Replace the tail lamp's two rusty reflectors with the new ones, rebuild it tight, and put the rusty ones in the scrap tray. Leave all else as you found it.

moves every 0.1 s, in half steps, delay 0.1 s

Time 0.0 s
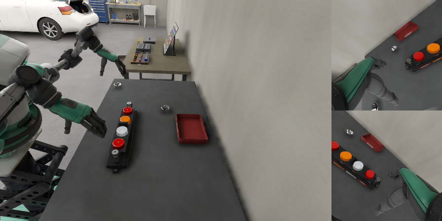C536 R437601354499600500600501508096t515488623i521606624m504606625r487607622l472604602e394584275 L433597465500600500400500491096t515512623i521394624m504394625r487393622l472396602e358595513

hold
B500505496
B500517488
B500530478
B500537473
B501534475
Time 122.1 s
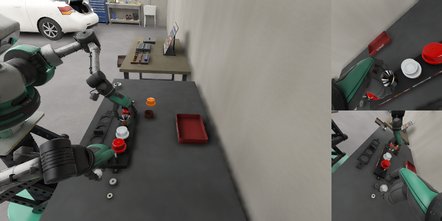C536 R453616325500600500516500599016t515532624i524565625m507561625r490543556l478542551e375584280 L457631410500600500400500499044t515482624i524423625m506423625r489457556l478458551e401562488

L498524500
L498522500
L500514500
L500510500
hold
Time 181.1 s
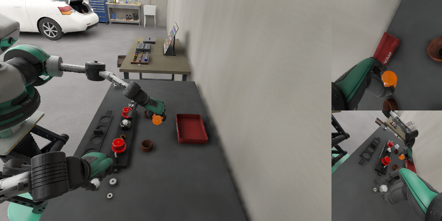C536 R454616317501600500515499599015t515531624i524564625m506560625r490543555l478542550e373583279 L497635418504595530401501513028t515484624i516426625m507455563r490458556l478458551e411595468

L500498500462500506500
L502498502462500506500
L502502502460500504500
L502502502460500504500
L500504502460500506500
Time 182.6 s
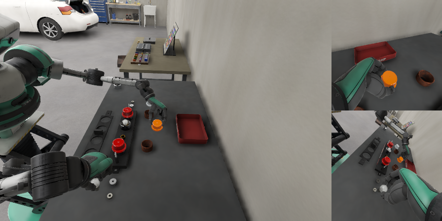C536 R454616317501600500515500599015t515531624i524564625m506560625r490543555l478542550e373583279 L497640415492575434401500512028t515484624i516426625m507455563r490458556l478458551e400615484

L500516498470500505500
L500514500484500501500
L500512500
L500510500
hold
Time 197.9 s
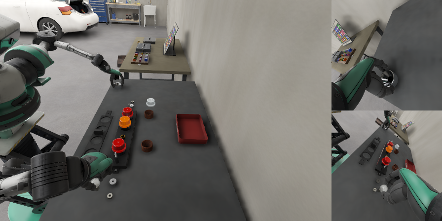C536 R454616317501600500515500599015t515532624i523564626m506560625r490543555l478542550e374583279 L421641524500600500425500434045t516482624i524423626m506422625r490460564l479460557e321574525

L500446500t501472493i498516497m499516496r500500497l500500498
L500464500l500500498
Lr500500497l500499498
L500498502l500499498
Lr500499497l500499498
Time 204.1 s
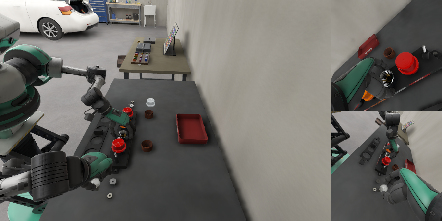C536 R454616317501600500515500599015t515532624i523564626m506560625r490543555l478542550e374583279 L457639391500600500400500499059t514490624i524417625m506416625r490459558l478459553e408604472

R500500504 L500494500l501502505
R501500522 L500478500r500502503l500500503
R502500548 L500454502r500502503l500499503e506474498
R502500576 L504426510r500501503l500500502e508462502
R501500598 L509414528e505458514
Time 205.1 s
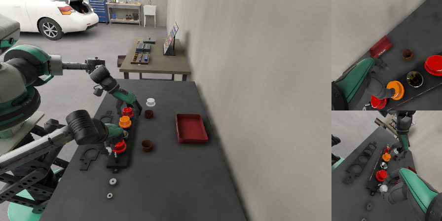C536 R455616354500600500515500599015t515532624i523564626m506560625r490543555l478542550e385582287 L465622414500600500400500499058t515490624i524417625m507417625r490460565l478461559e404596488

R503502608t502524491i498482494m500494498e546496540 L535500612
R503500610t502522492i498483494m500495498e546494544 L537500612
R503504608t502521492i497484494e546494548 L537502612
R503512606t503519493m501496498e546496552 L537500612
R504522596t504522492i497483494m500494498 L537498610
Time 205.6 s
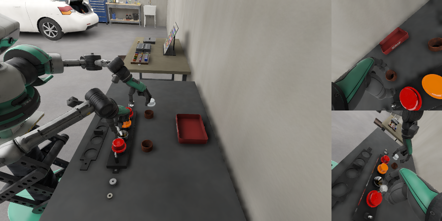C536 R456618381500600500515500599015t513532624i524564625m506561625r490543555l478542550e397580299 L474623442500600500400500499058t515490624i524417625m507417625r490460566l478461559e394596503

R501536566t505525490i497482493m500493497 L537498610
R501542532t505528488i497481492m500491496 L537502610
R500532508 L535510608500498500500
Rt504521492i497484494m500495498 L531520600
Rt504519494i497485495m500496499 L523536569e483502513
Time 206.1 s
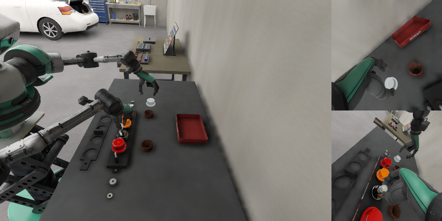C536 R457625390500600500515500599015t514533624i525564625m506561625r490543555l478542550e401583304 L483624469500600499400500498058t515490624i524417625m507417625r490460566l478461559e387596510

L510548537
L503534512
hold
hold
Rt505519493 L498500498
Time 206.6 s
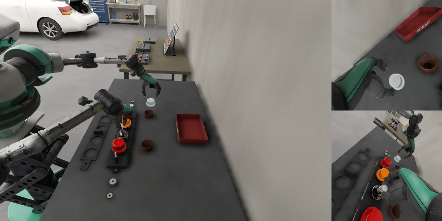C536 R457625390501600500515500599015t514532624i524564625m506561626r490543555l478542550e401583304 L485631474500600500400500498058t515490624i524417625m507417625r490460566l478461559e385597511

hold
hold
hold
R502516498 L500520498
R506530496 L498540496
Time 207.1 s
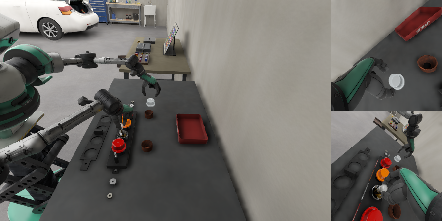C536 R457626390501600500515500599015t515532624i524564625m506561626r490543555l478542550e401584304 L485632474500600500400500498058t515490624i524417625m507417625r490460566l478461559e385597511

R504534496 L498554496
R502524498 L500548498t500497500i500503500m500503500
R500520500 L500534500t500491500i500509500m500509500
R500516500 L498518500t500497500i500504500m500505500
R498510500 Lt501491499i500504500m500504499r500499499l501500499
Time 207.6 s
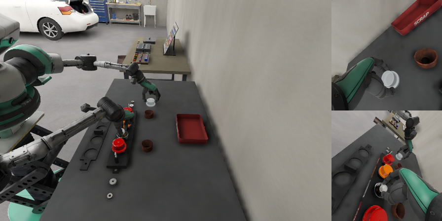C536 R458633390501600500515500599015t515532624i524564626m506561626r490543555l478542550e401587304 L485642474500600500400500498046t515484624i524423625m507423625r490460566l478461559e384601511

Lt502481497i499509499m499508498r500500498l501500498
Lt503470492i499515497m499514496r500500497l501500497
Lt502471492i499516497m499515496r500500497
Lt502470492i499517497m500516496r500500497l501500497
Lr500500497
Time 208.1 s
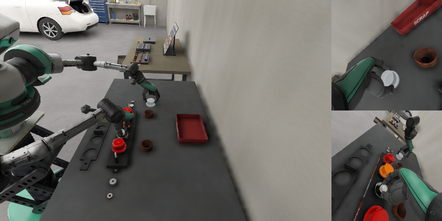C536 R457633390501600500515500599015t515532624i524564626m506561625r490543555l478542550e401587303 L484643474500600500400500498041t515481624i524424625m506424625r490460562l479461556e384601511

L500486500r500500497l500500498
L500470500t502473493i498515497m500513496r500500497l500500498
L500460500t501478495i498511498m500510497l500500498
L500462500r499499498l500499498
L498476500
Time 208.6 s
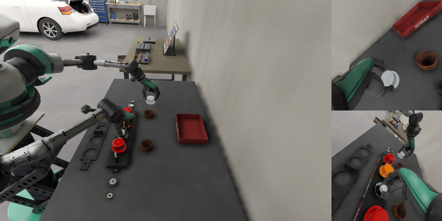C536 R457633390501600500515500599015t515532624i524564626m506561625r490543555l478542550e401587303 L484636474500600500400500498042t515481624i524425625m507425625r491460558l479461553e384599511

R500500500 Ll500499499
Lr500499499l500499499
Lt502476495i499512498m499511497
Rt505519493i497483494 Lt502473493i499514497m499512496r500499499l500499499
R498502500t505521493m500495498 Lt502469491i499516496m499515495r500498499
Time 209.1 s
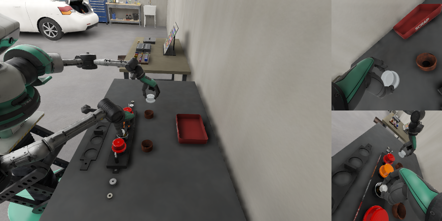C536 R458633390501600500515500599015t515532624i525564626m506561625r490543555l478542550e401587304 L484635474500600500400500498042t515481624i524425625m506425625r490459557l478459551e385599511

R498510500
R500512500500512500500
R500508498500532500500e491486486 Lt503469491i498516497m500514496
R498504498500558500500t504523491i496482493m500495498e483474475
R496504498500578500500t505526489i496480492m500493497
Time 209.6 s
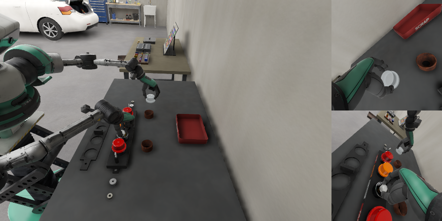C536 R458635390501600500535500594015t516532624i525564625m506560625r490543555l478542550e399585301 L484635474500600500400500498041t514481624i524425625m506425625r490457556l478458551e385599511

R496504498500592502500t505530486i496478491m500491496 Lt502474493i498514497m500512496
R496504498500596502500t506531486 Lt502479495i498512498m500510497
R496504500500600500500
R496504502500602500500t506530487 Lt502478495
R498504502500602498500
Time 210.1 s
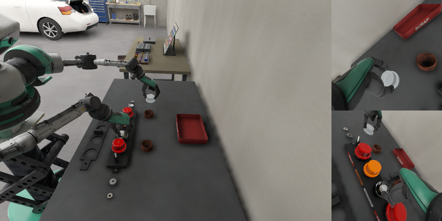C536 R457635389500600500593500538014t515533624i526563625m507560625r490543555l478542550e399580302 L484635474500600500400500498042t515481624i523425625m506425625r490457556l478458551e385599511

R498502502500590498500
R498502502500578500500
R500502502500562500500t511530487i494479491m499489496 Lt502475494i499514497m500512497
R500502502500550500500 Lt503472492i499515496m500513496
R500502502500540500500t515530487 Lt503469491i498517496m499515496
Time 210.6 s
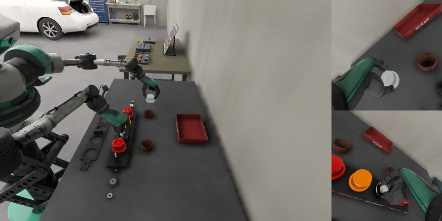C536 R457635390501600500597499477013t509533623i524562625m506561625r490543555l478542550e406580314 L484635474500600500400500498042t515481624i524425625m507425625r490457556l478458551e385599511

R500502502500534500500e514498535
R500502502500522502500
R500502500500512502500t518530486m500488495
Lt502476494i499512498m501510497
Rt520531486 Lt502478495
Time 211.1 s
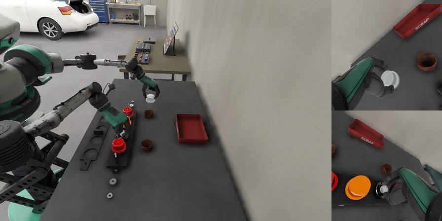C536 R457635390501600500592500461013t508533623i523562625m507561625r490543555l478542550e408580318 L484635474500600500400500498041t515481624i523425625m506425625r490457556l478458551e385599511

hold
R498502504500496500500 Li499512498
R496500504500488500500t520531485
R496496504500486500500
R496492506 Lt502476495i499513498
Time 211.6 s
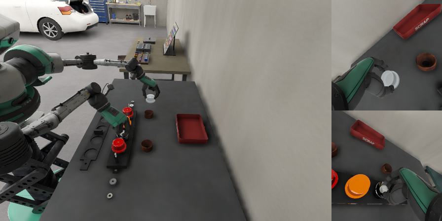C536 R456635390501600500594499467013t511533623i523563625m507560625r490543555l478542550e407580316 L484635473500600500400500498042t515482624i524425625m507425625r490457556l478458551e385599511

R498490506 Lt502473493i498514497m499512496
R498490506500500500500t519531485 Lt503470492i498516497m499514496
Lt502472493i498515497m499513497
Lt503470492m500513496
Lt502472493
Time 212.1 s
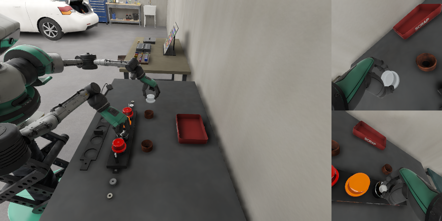C536 R456635389501600500595499469013t512533624i523563625m507559625r490543555l478542550e407580316 L485635473500600500400500498042t515481624i523425625m506425625r490457556l478458551e385599511

R498492508t518530486m499492496 Lt502478495i499511498m500509497
R498496508t517529487i497479492 Lt502479495
R498498508t513522491i498484494m499495497
R498500508t505508498i499494498m500499499 Lt502478495i499512498
Rt500499500i500501500m501501500 Lt502475494i499513497m500511497
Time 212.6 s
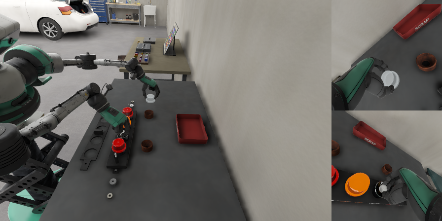C536 R456635389501600500595499468013t512533624i523564625m506558624r490543555l478542550e407580316 L484635473500600500400500498042t515482624i524425625m506425625r490457556l478458551e385599511

Rt501498500m501502501 Lt502472493i498515497m500512497
Rt501498500i500501500m501502500 Lt502471492m500513496
Rt501498500i500501500m500502500
Rt501494500i500505500m500506500r500499502l500499501
Rt502493500i500508500m500508500r500497503l501497503
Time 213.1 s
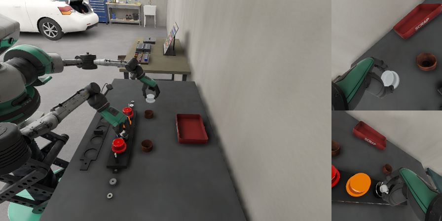C536 R456635390501600500595499468022t512529624i523567625m507564625r490543556l478542551e408580316 L484635474500600500400500498041t515481624i523425625m506425625r490457556l478458551e385599511

Ri500505500m500508500r500499505l500499504
Rt502498501i500501500r500499504l501499503 Lt502475494i499514497m500511497
R500494500i500497500m499500500r500500506l501500506 L500494498t501480496i499511498m500509498
R500478500m500498500r500499505 L500476498
R500458498r500500504e496476498 L498454496e506480500
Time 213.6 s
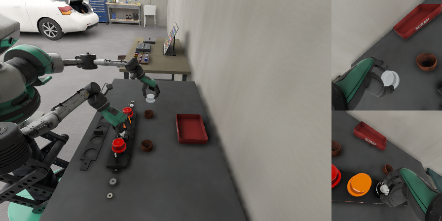C536 R456633390501600500595499468031t515524625i523570625m506570625r490540564l479539558e408579316 L484634474500600500400500498042t514482624i523425625m506425625r490457556l478458551e385599511

R498432492r500500502 L493430480
R497418480l500500501 L486420459
R497432446500498500500 L477438429t502477494i499512497m500510497
R498460414500496500500 L470466407t503474493i499514497m500512496
R499484394500492502500e442500407 L465488394t503471492i499515497m500513496
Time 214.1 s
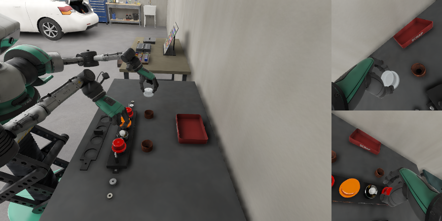C536 R456618381501600500595499469031t515524625i523570625m507569625r490540566l478539560e402574307 L480619461500600500400500498042t514482624i524425625m506425625r490457556l478458551e389594508

R499492390500486500500e432502409 L465494392
R497496390500484500500 L463498394i498515497
R495496392500484500500 L463500396e534498462
R497496392500486500500 L465500396e536496456
R497496392498486500500 L465498394e538496450
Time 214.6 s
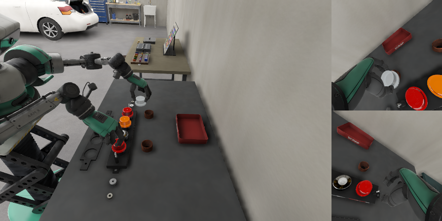C536 R455617353501600501598499482031t515524625i523570625m507569625r490540566l478539560e383576286 L471619434500600500400500498041t514481624i524425625m507425625r490457556l478458551e397594500

R497498392498486500500 L465500394t503475494i498513497m499511497
R497496392500484500500 L465500394t503473493i498514497m499512497
R499496392500484502500 L465498396500502500500t503472493i498515497m500513497
R497494396500486500500 L463498396t502475494i499514497m500511497
R498496414500486500500 L465500396t502480496i499511498m500509498e530492425
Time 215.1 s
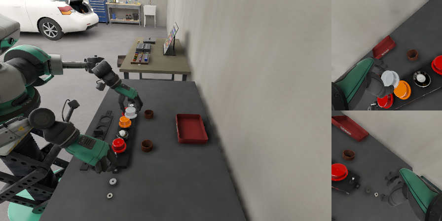C536 R455616326500600500600500495031t515524625i523570625m507569625r490540566l478539560e363581275 L462619407500600500400500499042t515481624i523425625m506425625r490457556l478458551e407595483

R497498438500486500500 L467502400
R500498466500490500500 L473514427t502479495i499512498
L484530457t501480496i499511498
L495524484t502477495i499512498m500510497
L498510496t502474493i498514497m500511496
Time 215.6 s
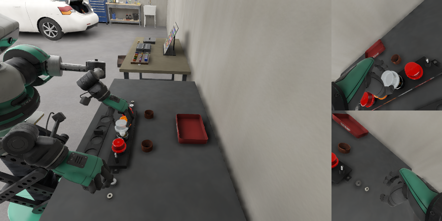C536 R454616317500600501600499502031t515524625i523570625m507569625r490540566l478539560e357582273 L457623391500600500400500499042t515482624i524425625m506425625r490457556l478458551e410596471

Lt502471492i498515497m500513496
hold
hold
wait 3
L500518500
L500534500t501480496i499512498m500509498
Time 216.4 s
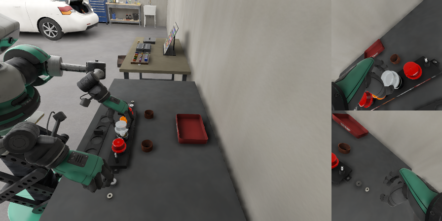C536 R454616317501600501600499502031t515524625i523570625m507569625r490540566l478539560e357582274 L457623391500600500400500499041t515481624i523425625m506425625r490457556l478458551e410596471

L500538502i499511498m500508498
L500526502
L498520500
L498516500t502478495i499512498m500509498
L498512500t502475494i499513497m500511497
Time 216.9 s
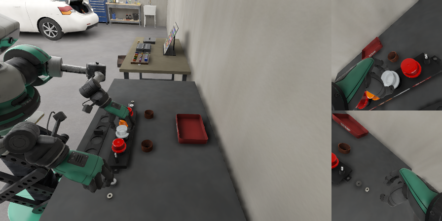C536 R454616317501600501600499502031t515524625i523570625m507569625r490540566l478539560e357582274 L457631391500600500400500499042t515482624i523425625m506425625r490457556l478458551e409600472

L500504500t502473493i498515497m500512497
Lt502472492m500513496
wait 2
Lt501486498i499508499m500507499
Lt500501500i500501500m500501500
Lt500501500i500499500m500499500
